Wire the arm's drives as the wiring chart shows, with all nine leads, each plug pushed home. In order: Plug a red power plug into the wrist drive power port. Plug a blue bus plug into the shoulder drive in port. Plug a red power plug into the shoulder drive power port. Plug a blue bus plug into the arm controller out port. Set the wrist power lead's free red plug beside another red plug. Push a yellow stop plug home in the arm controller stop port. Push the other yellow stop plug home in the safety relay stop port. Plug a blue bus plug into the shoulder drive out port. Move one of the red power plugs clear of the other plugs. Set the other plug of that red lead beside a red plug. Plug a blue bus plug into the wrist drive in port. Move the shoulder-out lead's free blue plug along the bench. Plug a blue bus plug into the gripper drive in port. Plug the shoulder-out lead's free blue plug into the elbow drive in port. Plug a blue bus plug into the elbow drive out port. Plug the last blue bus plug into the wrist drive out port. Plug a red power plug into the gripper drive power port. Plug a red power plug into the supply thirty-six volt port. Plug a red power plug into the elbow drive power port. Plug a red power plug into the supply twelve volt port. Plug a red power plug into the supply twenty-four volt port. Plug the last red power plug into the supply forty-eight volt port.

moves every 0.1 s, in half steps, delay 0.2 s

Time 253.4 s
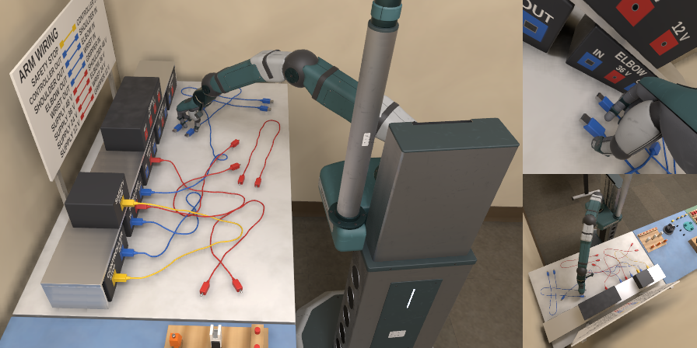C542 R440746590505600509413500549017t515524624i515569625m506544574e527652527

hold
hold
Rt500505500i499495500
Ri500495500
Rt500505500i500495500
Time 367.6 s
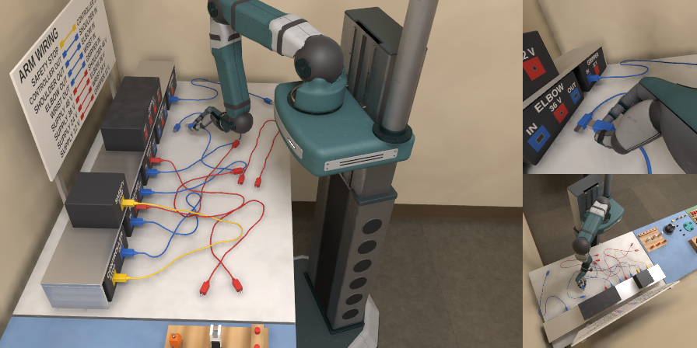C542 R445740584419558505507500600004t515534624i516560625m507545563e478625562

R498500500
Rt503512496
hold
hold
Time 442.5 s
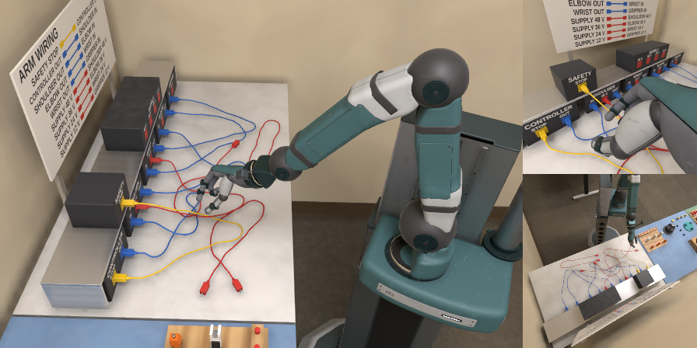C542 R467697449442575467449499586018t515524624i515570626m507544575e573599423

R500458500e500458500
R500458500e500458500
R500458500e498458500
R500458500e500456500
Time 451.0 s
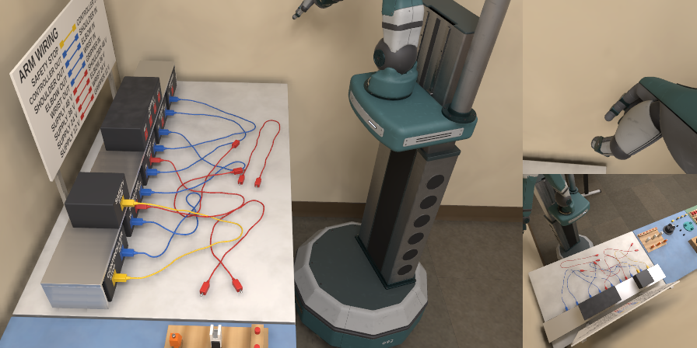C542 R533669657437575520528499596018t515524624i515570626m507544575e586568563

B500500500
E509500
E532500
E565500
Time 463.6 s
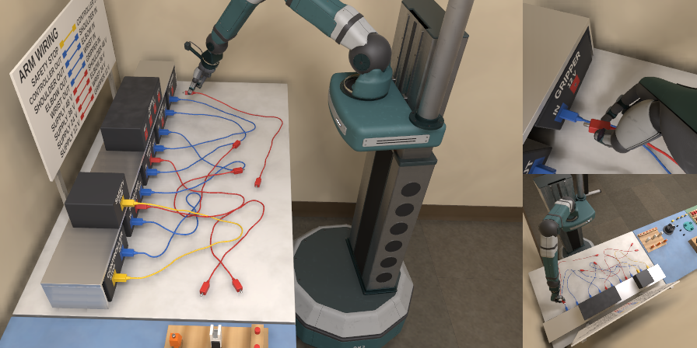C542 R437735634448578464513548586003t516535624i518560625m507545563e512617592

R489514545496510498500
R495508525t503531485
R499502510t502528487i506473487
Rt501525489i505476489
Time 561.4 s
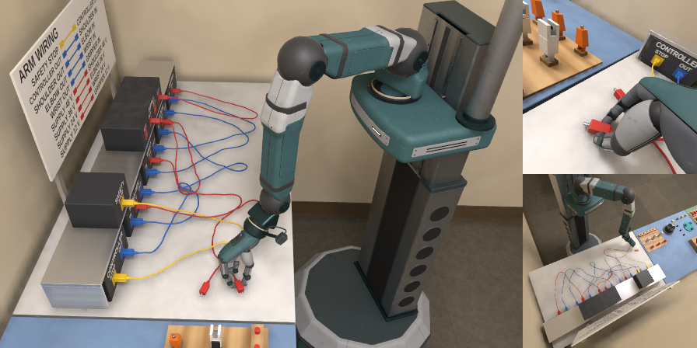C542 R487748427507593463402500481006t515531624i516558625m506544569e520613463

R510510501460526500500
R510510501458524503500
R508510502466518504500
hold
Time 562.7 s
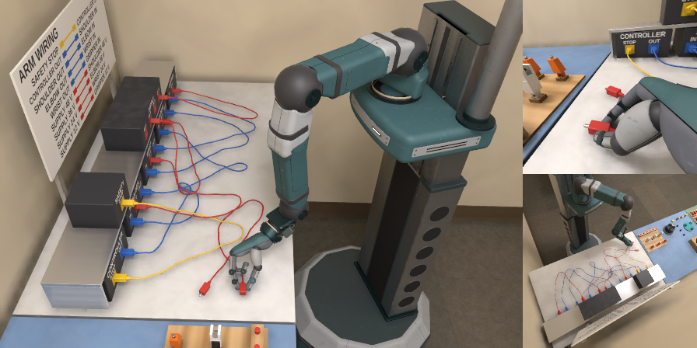C542 R490748426492568428401500510003t516533623i516557625m506544568e519627460

R535474488500494500500t502522492i504476490m500500497
R518486493500496500500t501515495i503483493
Rt501512496i503485494m500501498
hold
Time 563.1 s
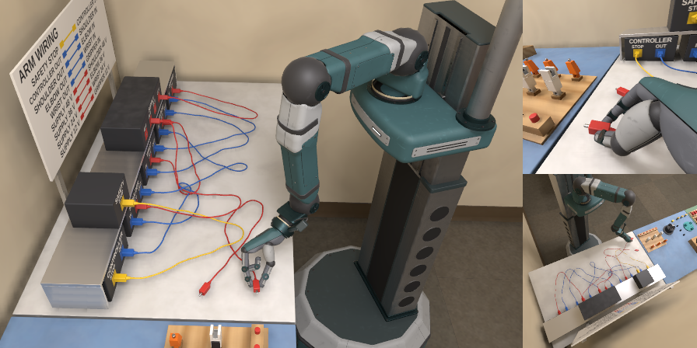C542 R498742424496568427400500505003t516533623i516558625m507544564e523621457

Rt501514496i502486495
R516500501502500494500
R542498507505498484500
R565496512510498475500
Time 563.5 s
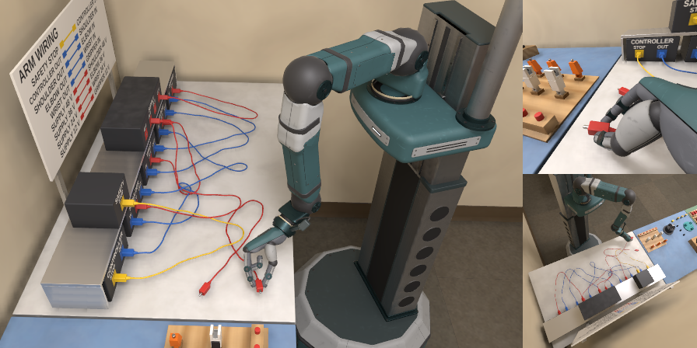C542 R499742424497569427400500504005t515532624i517557625m507545562e523620457

R579496513514498471500
R579496515516498469500t502517494i503482493
R577496521516500469500t503521492i504479491
R566494532516506469500t503524491i504476489
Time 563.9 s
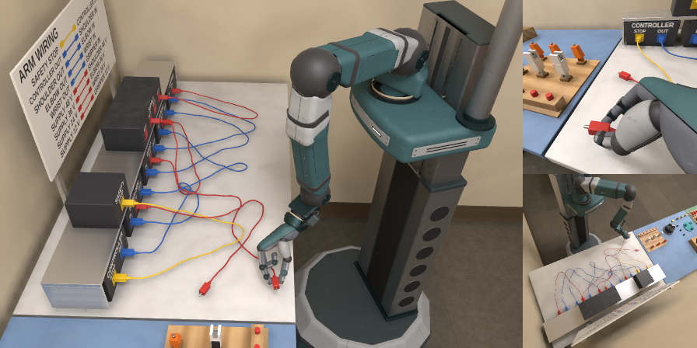C542 R512741426509573432401515504005t515532624i516558625m507545562e527614454

R549494543516512469500t503527489i505474487
R531496554516518471500t504529487i506471485
R512496559514524473500t504531486i506470484
R502496564514528475500
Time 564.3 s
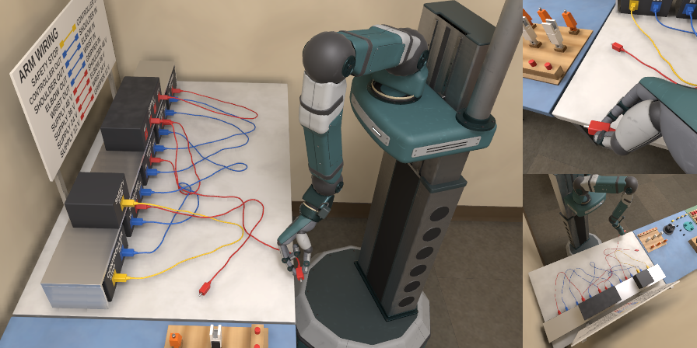C542 R526740433522577440407536511004t516532624i516557625m507545562e532605454

R494496564511528479500
R492498566511530481500
R488498567509532481500t503527488i505472486
R486496571509532483500t503522491i504477489
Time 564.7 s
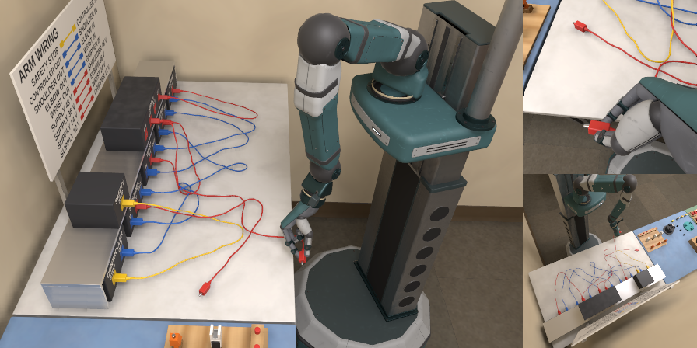C542 R527740447525578443419549532003t516533624i516557625m507545562e528599460

R482494571507534486500t503526489i505474487
R479494575505536488500t504529487i506471485
R475494577503536490500t504530486i506470484
R471494576502536492500
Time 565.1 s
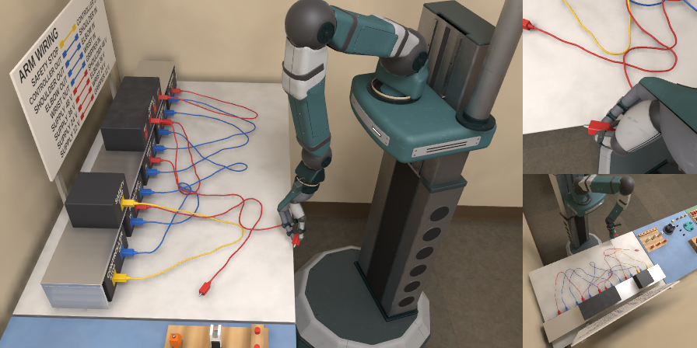C542 R524739461521579442436556553004t516533624i516557625m507545562e523595470

R471494578500538494500
R471492580500538496500
R471492578500536496500t503527489i505472487
R471492574500536496500t504530487i506470484
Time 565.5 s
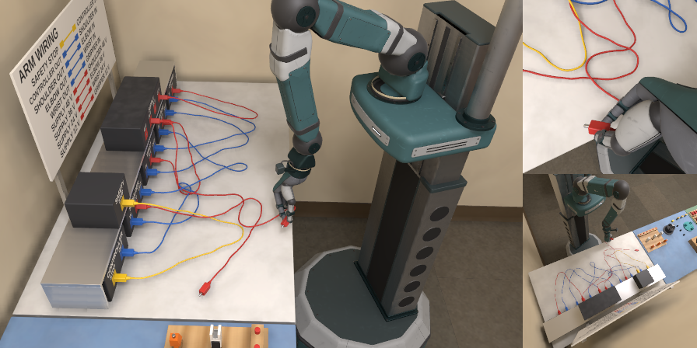C542 R518737476509578439457559569003t516533623i516557625m507545562e516593484

R474494571500534496500
R481496553500524496500t503527489i505472486
R490498527t502520493i503479491
R497500510500502500500t502515495i503484494
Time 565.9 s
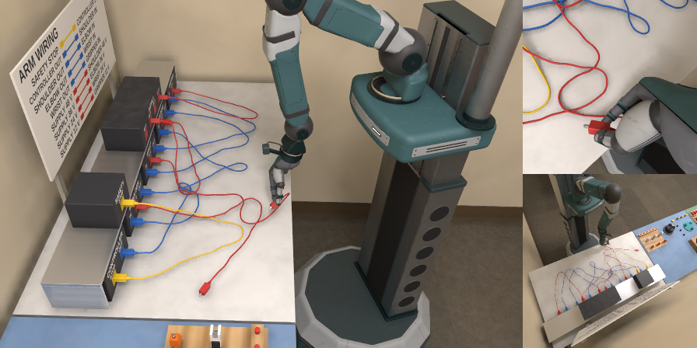C542 R512736491495578438478560577003t516533623i516557625m507545562e513591500

Rt502513496i500486494
R500500502i496485494
Rt504513496i499485494
hold
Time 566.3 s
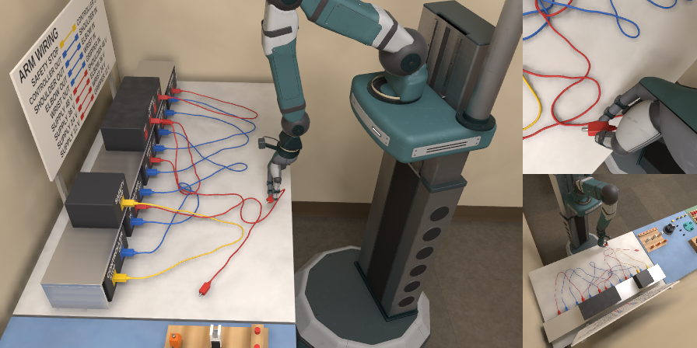C542 R511736494492578438482560578004t514533624i519557626m507545562e513590503

hold
Ri502486495
hold
R495496512500506502500
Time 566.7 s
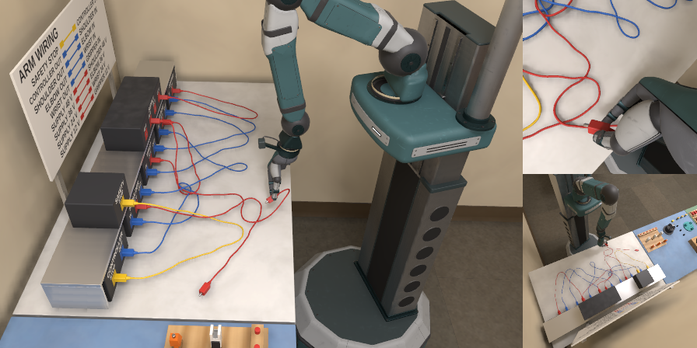C542 R511736495492578438482560578004t517532624i516557625m507545562e513590503

R484490537500516504500
R470484564500526506500
R463480586500534506500
R458476596500536506500t501515495i503485494
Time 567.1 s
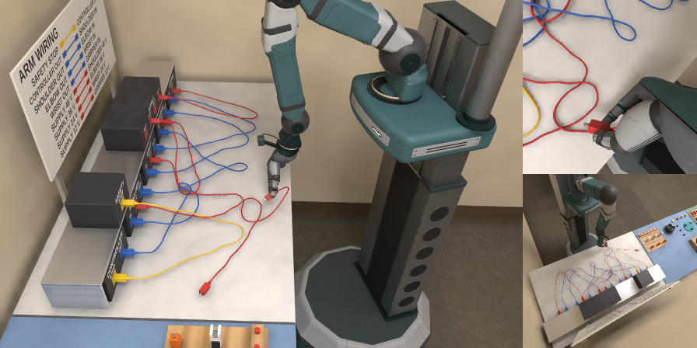C542 R509735498488578439485560579004t517532624i516558625m507545562e513590507

R456476600500534508500t501519493i504481492m500500501
R456476600502532508500t501522492i504478490
R456476601502532508500t501525490i503475488
R456476601502530508500t503528488i502472485
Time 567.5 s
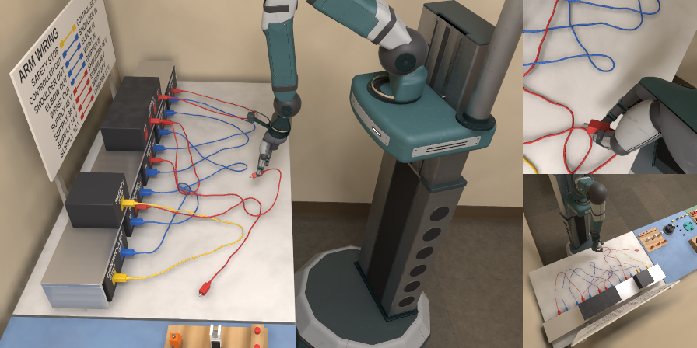C542 R499730516470577444502560580004t517532624i517557625m507545562e516585522

R454476601502526508500t504531486i504469484
R450478599504522508500i505470484
R442478593504520508500
R437478588504516508500
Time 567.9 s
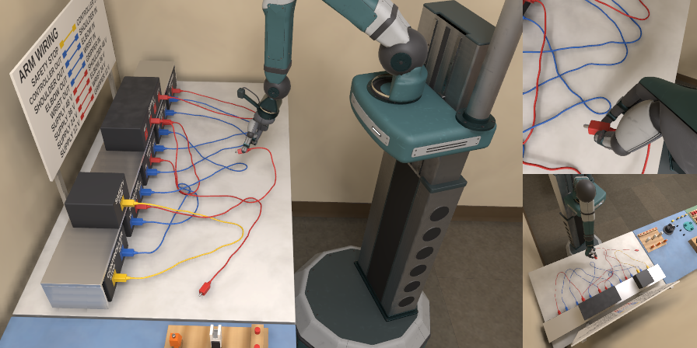C542 R488725537454575452516560578003t516533624i516557625m507545563e521582535

R431480584504514508500
R429480582504512508500
R429480582504512508500
R427482582504510508500
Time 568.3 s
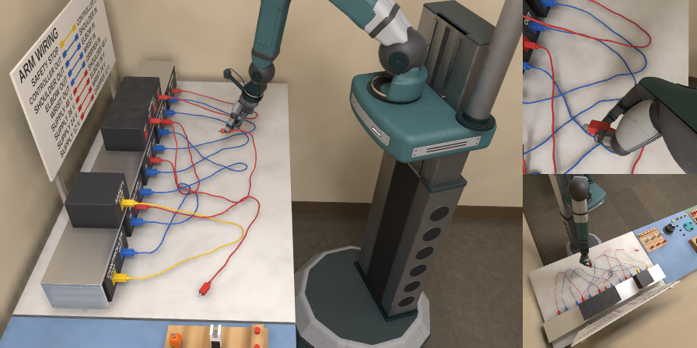C542 R474720556444572460522560577003t516533623i516557625m507545563e524582542

R425482580504508508500
R421486575504506508500
R416490571504506506500
R415494555502502504500
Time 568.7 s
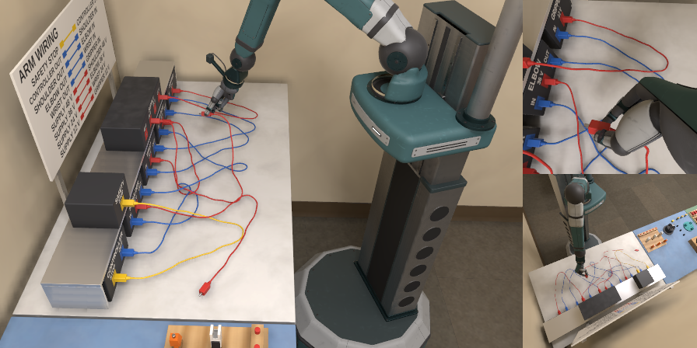C542 R458716572437570466524559577003t516533623i516557625m507545563e523586547

R419498521500496502500
R428498492500492500500
R445498479500492500500
R461500478500494502500
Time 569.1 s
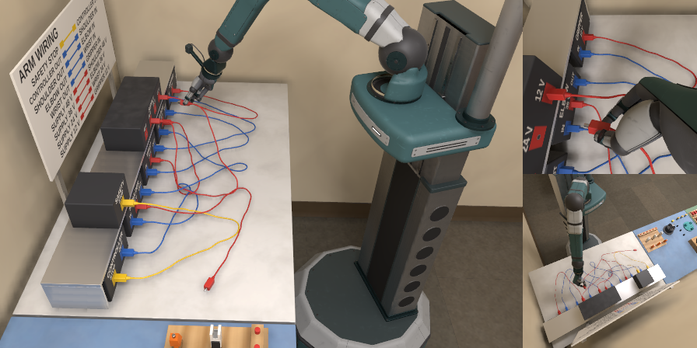C542 R439715583435569467524559577003t516533623i516557625m507545563e518595549

R481500487t504529487i506471485
Rt502522492i504477490m500500499
Rt502514495i503485494
Rt501513496i502486495
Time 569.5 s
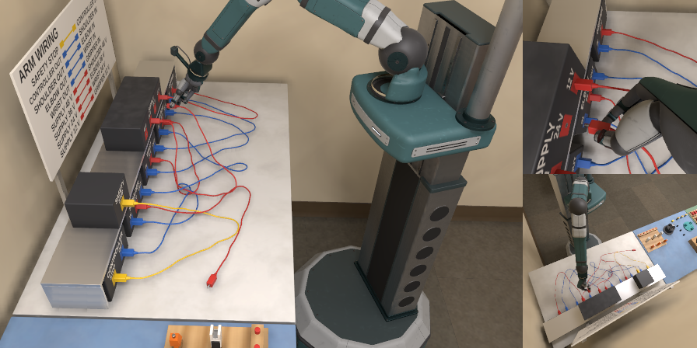C542 R431715579437569464520559578003t516533623i516557625m507545563e515599547

hold
hold
hold
hold
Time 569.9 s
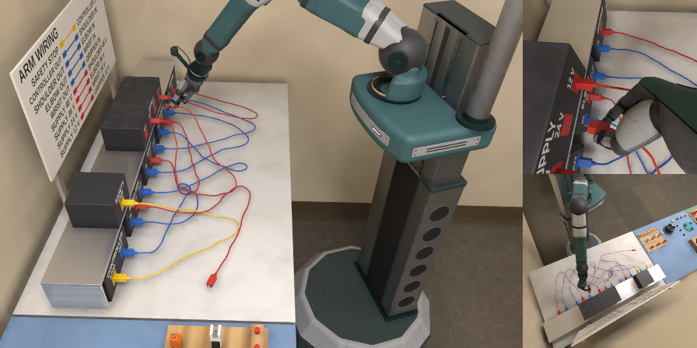C542 R431715578436568464520559578004t516532624i516558625m507545562e515599547

hold
R498500500502498500500
R488508501506490502500
R476516501510482503500
R470512500508486502500
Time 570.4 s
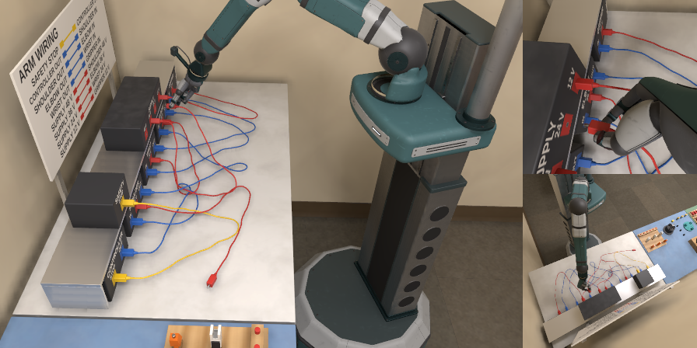C542 R430715578437568464520559578004t516532624i516557625m507545562e515599547

R474506500
R484500501500498500500
hold
hold
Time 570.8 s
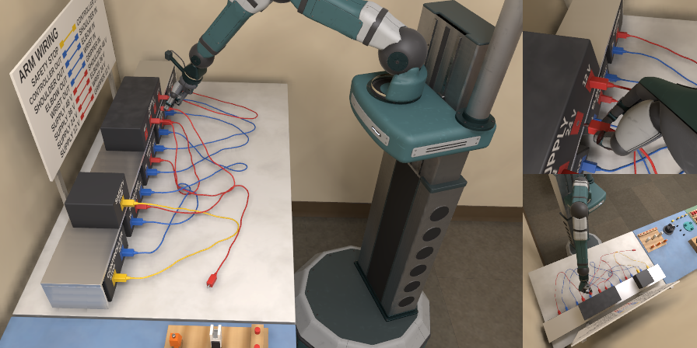C542 R425717578439569462512555582004t516532624i516557625m507545562e513604547

hold
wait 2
R498500500
R494500500
R494500500
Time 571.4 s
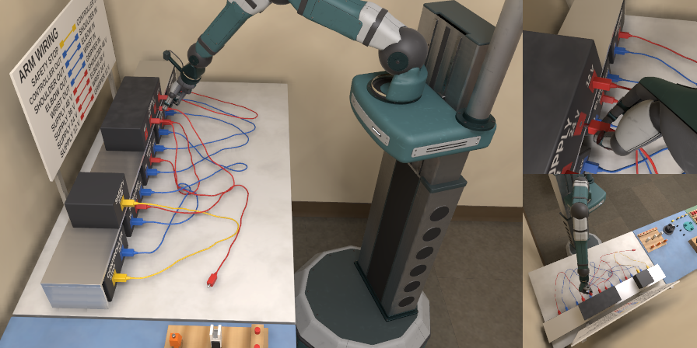C542 R424717578439570462512555582004t516532624i516557625m507545562e513604547

R494500502
R492498502
hold
R494500500t502516495i503484494m500500501
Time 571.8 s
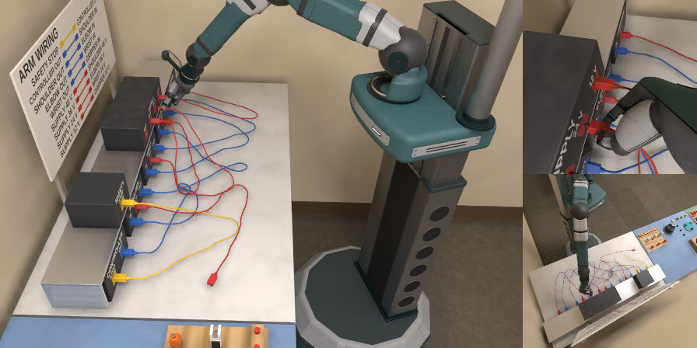C542 R423717579439570462512555582004t516532624i516557625m507545562e513605547

R494500500t502519493i504481492
Rt502522492i504478490
Rt503524490i504474488
Rt503527489i502471486
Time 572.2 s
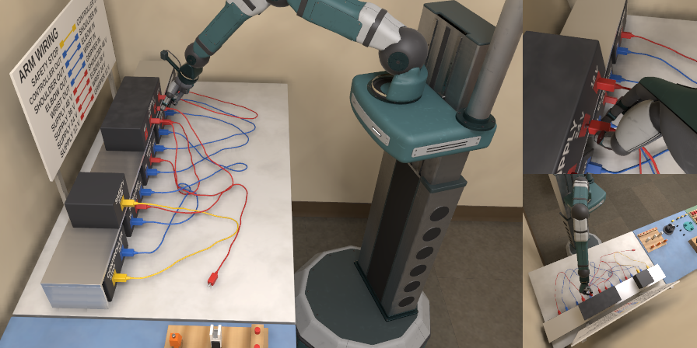C542 R422717579439570462512556582004t516533623i519558626m507545563e512606547

Rt505530487i505469484
hold
hold
R492498498
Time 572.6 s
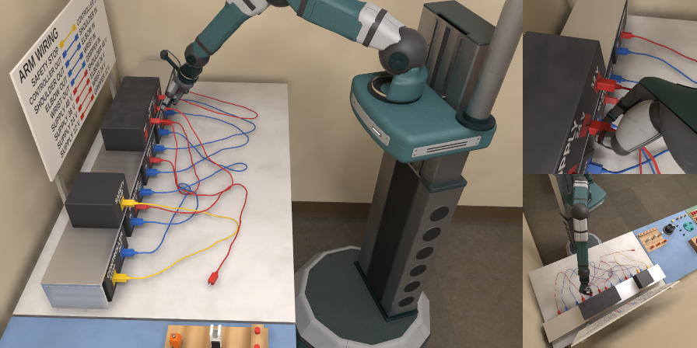C542 R422717579439570462512556582003t515533624i516557625m507545563e512606547

R488498495
R484496495500500502500
R480496495
R478496495
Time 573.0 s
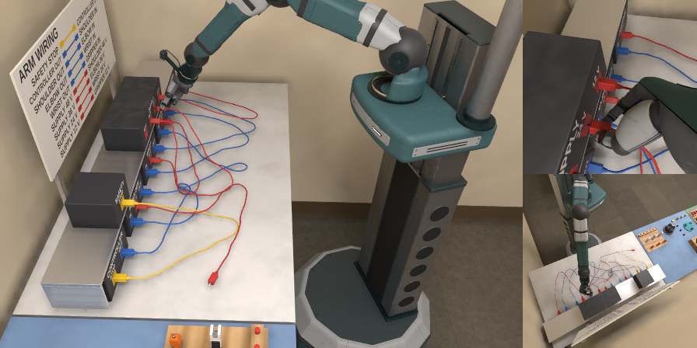C542 R422717578439569461512556582003t515534623i516558626m507545563e512606546

R476496497
R474496496t505528487i507468483
R474498496
R478496497
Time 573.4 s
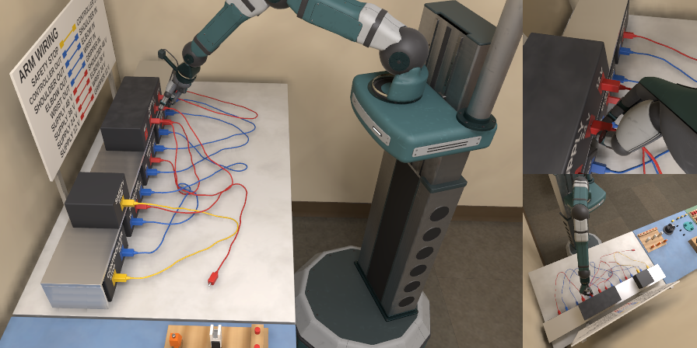C542 R420716578439569461512556582002t513534623i516558626m507545563e512607546

R480496497
R486498497
R492498498
R494500500
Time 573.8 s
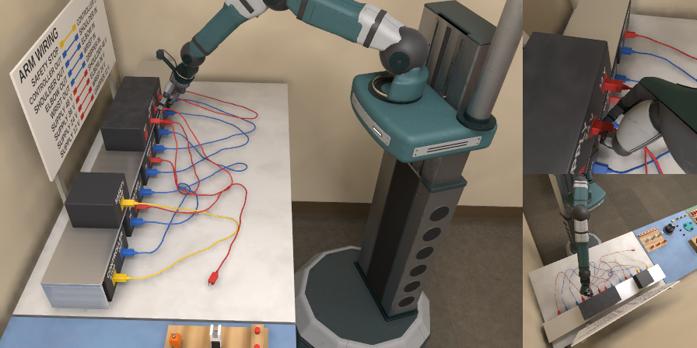C542 R419717578439569461512556582002t512535623i516559626m507545563e511608546

R496500500
R496500498
R496500498
Rt505528487
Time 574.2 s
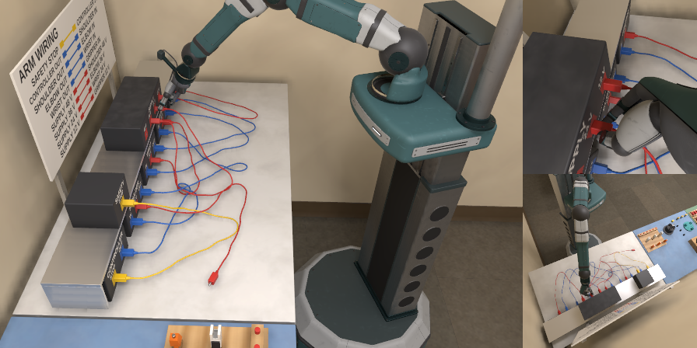C542 R420717578439569461511556582003t513534623i516558626m507545563e512608546

hold
R500500500500500500500
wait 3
Rt504527488i506470484
Rt502514495i503485494
Rt500499500i500501500
Rt500498500i499502500
Rt500496500i499504500
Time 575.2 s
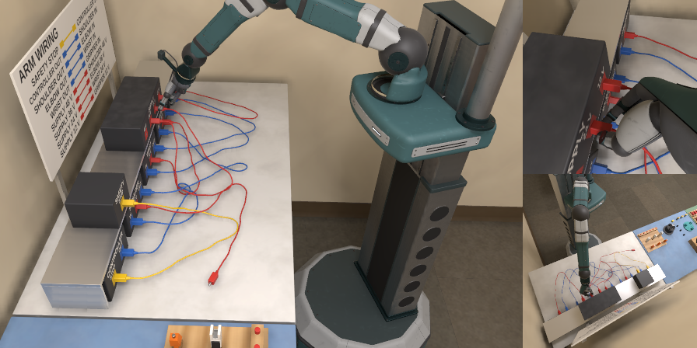C542 R420717578439569462512556582004t513533623i516558626m507545563e512607546

Rt501491500i499511499m500499503
Rt502490501i500511500
Rt502495501i500507500m500499507
Rm500500506
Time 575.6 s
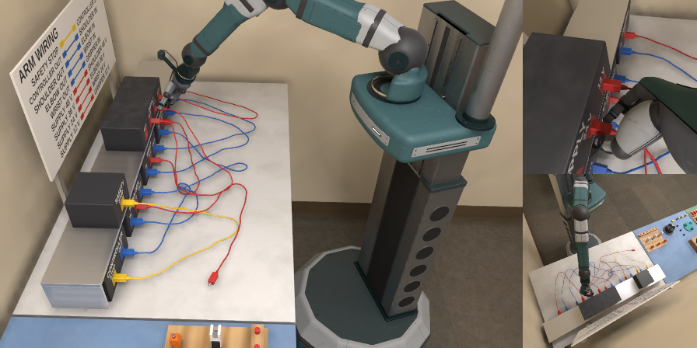C542 R420717578439569462511556582014t513527623i515566625m507545564e512607546

R516494499i500499500m499500506
R544484497500502500500t500501500m499500505
R569468492500504500500
R581450487500504500500m500500502
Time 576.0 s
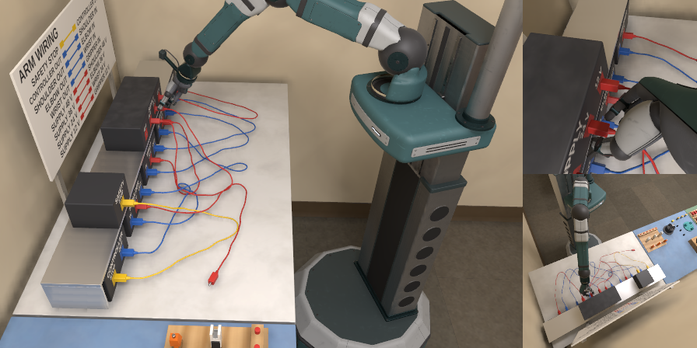C542 R422716578439569462512556582019t515524624i515570626m506544572e512606546

R588452475
R592468464
R593484452500498500500
R588494439502494500500
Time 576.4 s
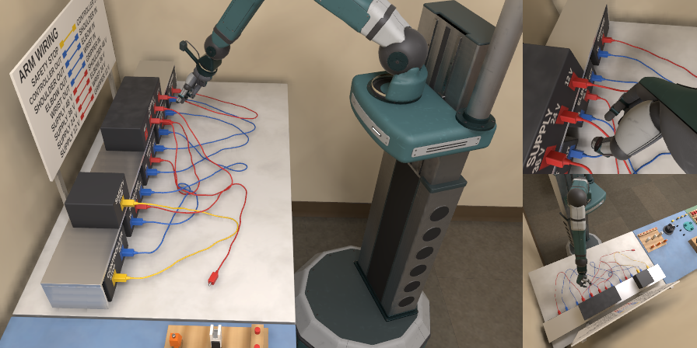C542 R440707575437569464513555582018t515524624i515570626m506544574e520589545

R569502424504486502500
R546514409508478504500
R528522398510472507500
R519526393512468507500
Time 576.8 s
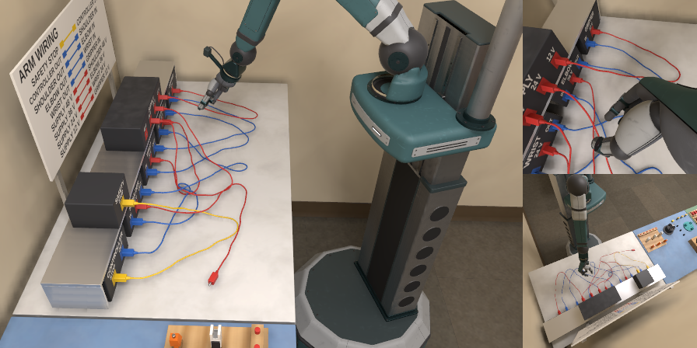C542 R457706562439569461507553584018t515524624i515570626m506544574e526578541

R515526393511466509500
R515526393511466509500
R515526393511466509500
R515526393511466511500
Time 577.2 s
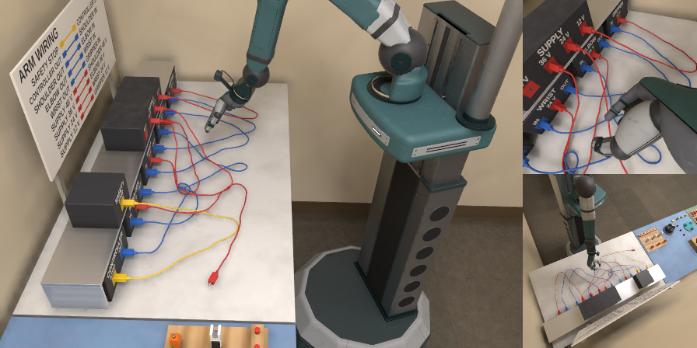C542 R462712540445569454483545588018t515524624i515570626m506544574e523579533

R515526391511464511500
R515526391509464511500
R515526391509464511500
R515526391509464513500
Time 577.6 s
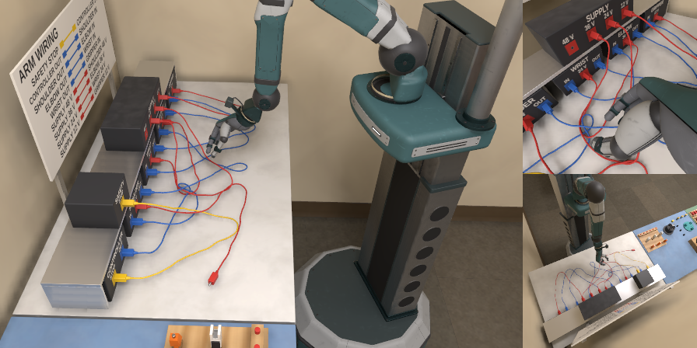C542 R466717518453570446458536583018t515524624i515570626m506544574e517584522

R515526391509464513500
R515526391509464513500
R515526391509462515500
R517526391509462515500
